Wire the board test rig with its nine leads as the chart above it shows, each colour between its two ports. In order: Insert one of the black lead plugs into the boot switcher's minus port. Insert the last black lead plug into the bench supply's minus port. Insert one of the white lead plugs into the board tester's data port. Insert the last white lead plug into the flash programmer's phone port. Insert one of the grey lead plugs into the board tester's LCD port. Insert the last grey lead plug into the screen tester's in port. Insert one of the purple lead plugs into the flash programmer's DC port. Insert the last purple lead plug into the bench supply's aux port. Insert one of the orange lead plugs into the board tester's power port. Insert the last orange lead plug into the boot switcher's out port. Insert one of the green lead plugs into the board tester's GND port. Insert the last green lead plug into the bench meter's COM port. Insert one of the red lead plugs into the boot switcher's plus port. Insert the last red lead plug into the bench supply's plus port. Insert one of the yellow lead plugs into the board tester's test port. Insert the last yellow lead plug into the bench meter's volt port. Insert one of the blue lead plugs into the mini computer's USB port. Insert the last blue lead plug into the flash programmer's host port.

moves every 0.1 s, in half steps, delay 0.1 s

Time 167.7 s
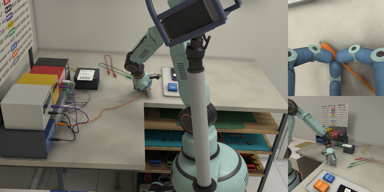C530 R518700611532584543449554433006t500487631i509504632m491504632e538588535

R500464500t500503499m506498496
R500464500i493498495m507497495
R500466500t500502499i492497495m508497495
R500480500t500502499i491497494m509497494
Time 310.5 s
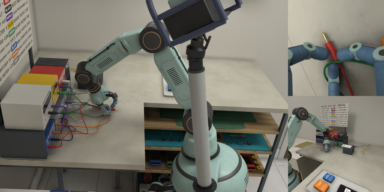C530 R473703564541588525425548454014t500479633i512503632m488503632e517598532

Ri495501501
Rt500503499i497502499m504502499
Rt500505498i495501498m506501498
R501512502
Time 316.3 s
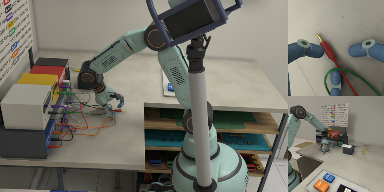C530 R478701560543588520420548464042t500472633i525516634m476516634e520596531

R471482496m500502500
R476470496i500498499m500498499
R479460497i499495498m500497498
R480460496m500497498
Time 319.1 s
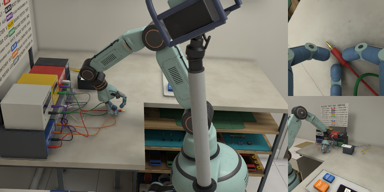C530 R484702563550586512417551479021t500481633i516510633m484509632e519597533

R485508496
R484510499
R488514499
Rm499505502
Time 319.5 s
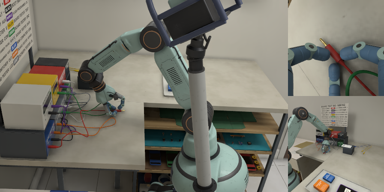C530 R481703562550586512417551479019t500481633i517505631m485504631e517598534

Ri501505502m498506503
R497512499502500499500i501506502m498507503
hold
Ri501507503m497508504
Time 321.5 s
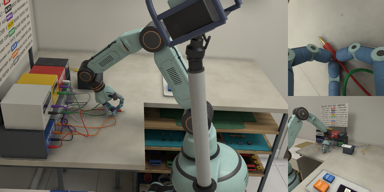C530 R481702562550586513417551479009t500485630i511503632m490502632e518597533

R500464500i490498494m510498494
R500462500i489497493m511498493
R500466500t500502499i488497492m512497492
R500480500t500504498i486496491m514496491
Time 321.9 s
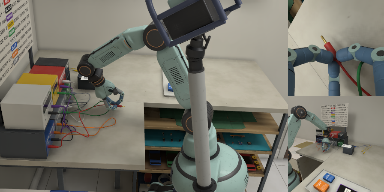C530 R481694562550586513417551479008t500487630i511503632m490502632e522595532

R500492500t500505498
Ri485495490m515495490
Rt500504499i484495490m516495489
R499498498500502500500
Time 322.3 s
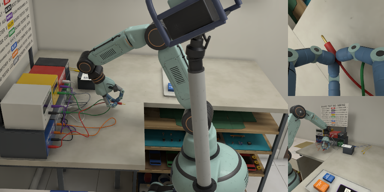C530 R481692562550586513417551479005t500490628i511502633m490502633e522595532

R499478498502506504500t500503499i484494489
R502458495504514507500t500503499i484494488m517495487
R511446477509528513500
R517442458513542521500m517495488
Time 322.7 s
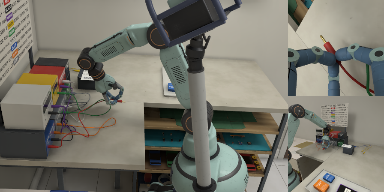C530 R481686561547588511413548488004t500491628i510502634m489502634e528591530

R515442445513552525500
R513446440512560528500
R506454436511566526500
R498462434508568525500
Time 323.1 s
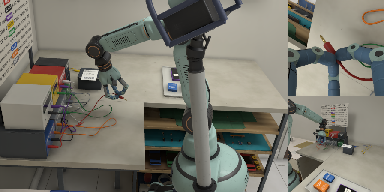C530 R484674548532595504409529530004t500491628i511502634m490501634e545585525

R490470436503568523500
R488476436498568523500
R487478437497570521500
R485478438495570521500
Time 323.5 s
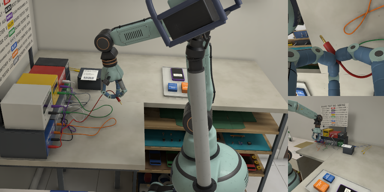C530 R481668534514599495433513573004t500491628i511502634m490501634e557583523

R483480439489570519500
R483482439486572516500
R481484440483572515500
R479486439480570514500
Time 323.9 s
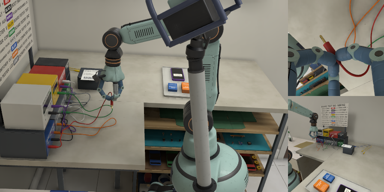C530 R477663520495599485478513597004t500491628i510502634m490501634e566582523

R477488440477568512500
R473490442474568511500
R470494441471568510500
R467496438469566509500
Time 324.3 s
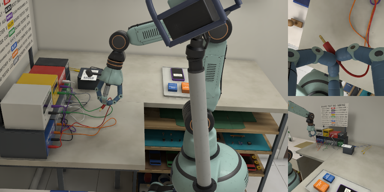C530 R471661507476594476527530592004t500491628i510502634m490501634e571582525

R465498439465564506500
R462500438460562504500
R454504440457560504500
R445506445457556504500
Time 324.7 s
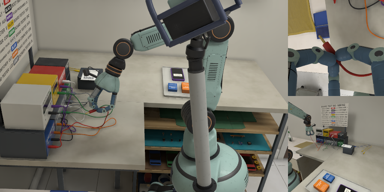C530 R463660493459585467563552557004t500491627i510502634m490501634e570583528

R436512458458552501500
R429518470460548500500
R426520486467536501500
R428520496473526500500t500502500i484495488m517495486
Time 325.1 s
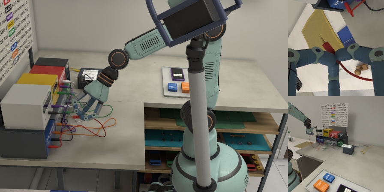C530 R448662484446574461577563513004t500491628i510502634m490501634e560583526

R439518499485516501500
R455514500
R476508501
R492504502
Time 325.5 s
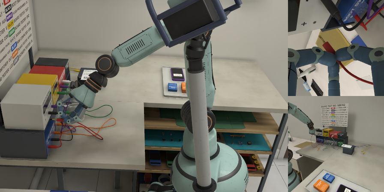C530 R437666484442571460577563500004t500491627i510502634m490501634e550584524

hold
hold
R492498502498500496500t500503500i483495487m518494485
R484498504498500492500i482494487
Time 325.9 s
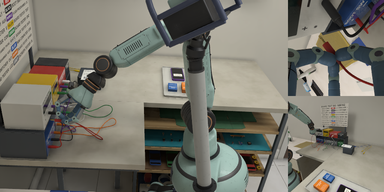C530 R436666484442571460577564500004t500491627i510502634m490501634e550584524

R481498503501500488500m519493485
R483498502502500490500i482494486m519493484
R488500499
R492502497t500505499i481493486m519493485
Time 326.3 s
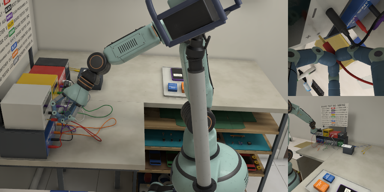C530 R433665485447575460581558500003t500491628i510502634m490501635e545585524

R495504494
R495504494
R494502496
R494500501t500505498i481492485m520493484
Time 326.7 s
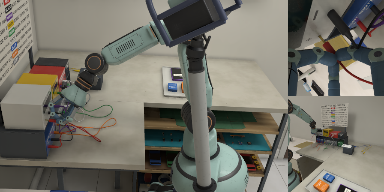C530 R431666484447575460581558500003t500492628i510502635m490502635e544585523

R495498503
R493498504
hold
hold
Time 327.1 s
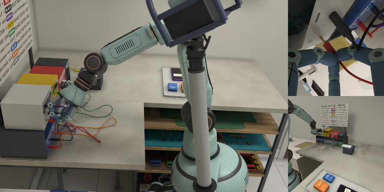C530 R431666484447575460582558500002t500493628i510503635m490502635e543585523

R491498500500500500500t500506496i478490481m523490480
R485498501t500512492i472486471m529487470
R483500502t500512491i471486469m530486468
R480500501t500512492m531486468
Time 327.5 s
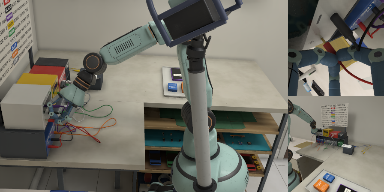C530 R430666484447575460582558500001t500495627i510502635m490502635e542586523

R480498501i470486469
R476500501m531486468
R474500502
R472500503i470484469
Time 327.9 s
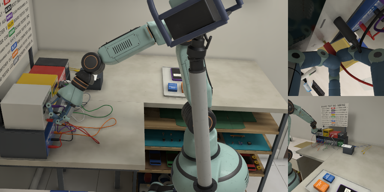C530 R429666484447575460582557500000t500499625i509504634m490503635e541586523

R472502503
Rt500507496
Rt500502500i470485469m532487468
Rt500501502m533488469
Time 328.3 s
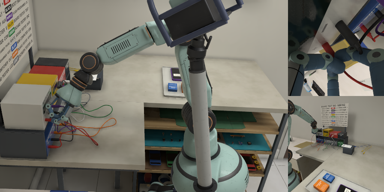C530 R428666484448575460582557500001t500506620i508502634m489499634e540586523

hold
Rt500501501i470486469
Rm534487468
R494504501500500500500t500501500
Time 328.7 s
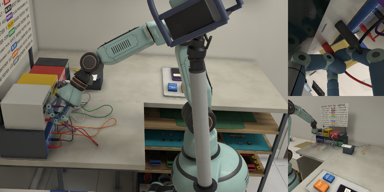C530 R428666484447575460582557500001t500507621i508501634m489499634e540586523

Ri469485469
R489500501t500502500
Rt500502499
Rt500503499i469489468
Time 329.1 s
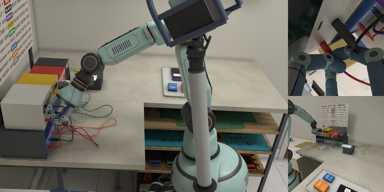C530 R429667484448575460582557500002t500508622i508498634m490495635e541586523

Rt500503498
hold
Ri471488469m531489469
R488498499t500498501i475490474m528491473
R491498500t500485508i491499489m513499487
Rt500477510i508509497m495509497
Rt500473511i513512499m489513499
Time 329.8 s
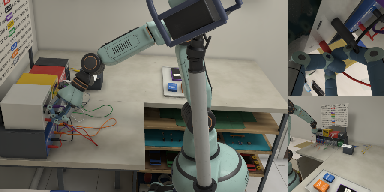C530 R429667484448575460582557500000t500502622i509498632m489496632e541586523

Rt500472512i514513500m488514499
Rt500474509i510511500m494511501
Rt500478507i506508500m499506501
Rt500482505i500502501
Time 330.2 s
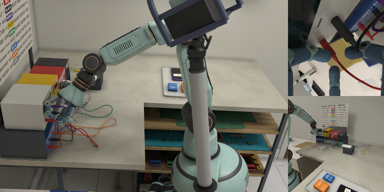C530 R430666484446574460581559500030t500480632i522514632m480511632e542586523

R487500500t500484503i497498500m501500500
R491498500t500484504i497497500
R507492501t500484505
R528484502
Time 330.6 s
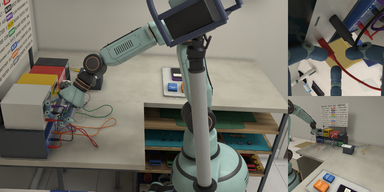C530 R431666484446574460581559500032t500474632i520512632m481511633e544585523

R553476512502500495500t500489504
R576472527502502495500t500503500
R573474557504506496500t500512498
R552480590504508496500t500513497
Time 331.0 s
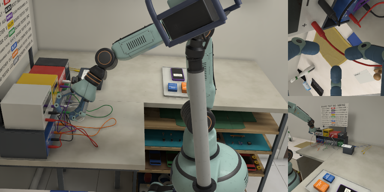C530 R445660491447576463582557498035t500469635i520512632m481511633e559583525

R533488606506506495500
R526490610506508495500
R529488611506510495500
R530488613506510495500
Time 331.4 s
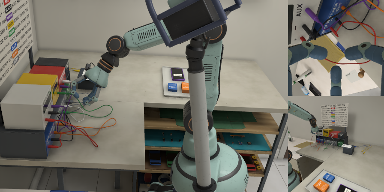C530 R452657515447579468584555495029t500477633i520512632m481511633e567582521

R528488614506510495500
R526488614509510496500
R527488612509510496500
R528488614509512496500
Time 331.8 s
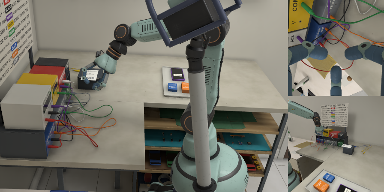C530 R458655540447581476585552492029t500477633i520512632m481511633e565582515

R525490613509512496500
R523494614507512496500
R515498615508512498500
R505504618510512497500
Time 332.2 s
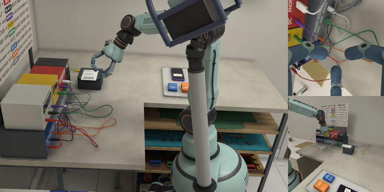C530 R463653564447583484585551487029t500477633i520512632m481511633e557583515

R496512616510514497500
R487518614508514498500
R478524612508512498500
R470530609508512498500
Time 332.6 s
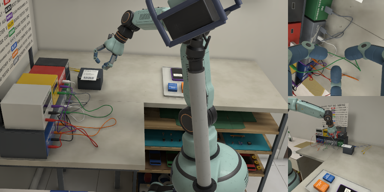C530 R461657590448585494584550482029t500477633i520512632m481511633e546585527

R465534605509514500500
R463536606509514500500
R462536608509512500500
R462536606509512500500
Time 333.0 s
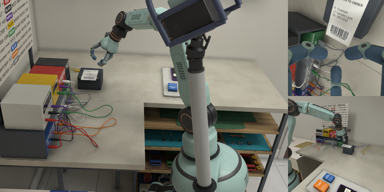C530 R453664613449586503583550477029t500477633i520512632m481511633e535591542

R462536604508512503500
R463536606508512503500
R462536608507510501500
R462536608507510501500
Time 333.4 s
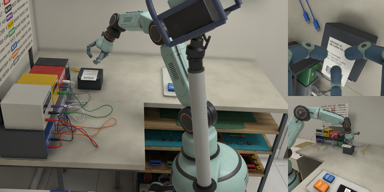C530 R445672636449586511581551473029t500477633i520512632m481511633e526602559

R462538608508510503500
R462536604508510503500
R466538593506508504500
R472540579505506502500
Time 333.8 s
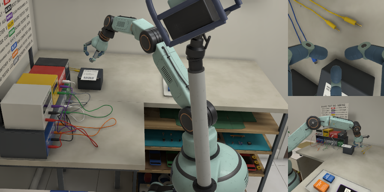C530 R437679658450585517579553470029t500477633i520512632m481511633e518620575

R483542551504504503500
R491542522504504503500
R498526505
R500510500
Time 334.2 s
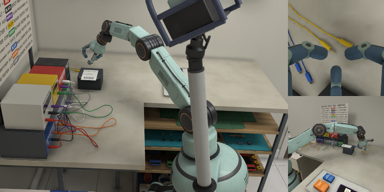C530 R435687665450584520578554469029t500477633i520512632m481511633e516628580

hold
hold
R494520505
R487540511
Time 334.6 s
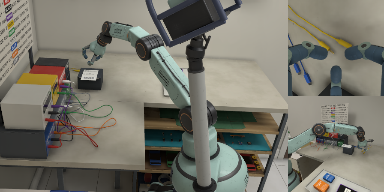C530 R435689665449584520578555469029t500477633i520512632m481511633e515629581

R487548513
R486542512
R490536507
R493530504
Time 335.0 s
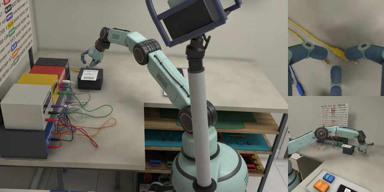C530 R432699668450584520578554469029t500477633i520512632m481511633e513636584

R496524500
R496522500500502500500
hold
R500506500i500500501
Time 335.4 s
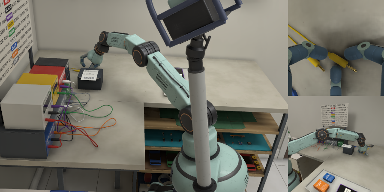C530 R431702668450584521578554468028t500478633i519510632m481510632e512638584

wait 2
R498506501t500505500i496499501m504499501
R498508501
Rt500505500i496499501m504499501
Rt500504500i496498500m504499500
